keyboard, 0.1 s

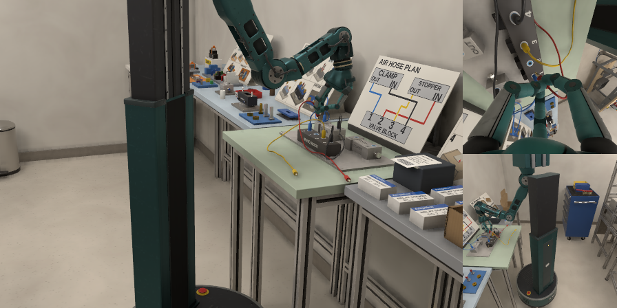R 303 402 1712, -41 90 16, -82 -44 36, 2, tips 0 4 145, 10 6 152, -10 6 152. Base. Camera 535, 0 31 95, 100 -1 0

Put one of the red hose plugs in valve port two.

> d1 f11 i2 j4 z38
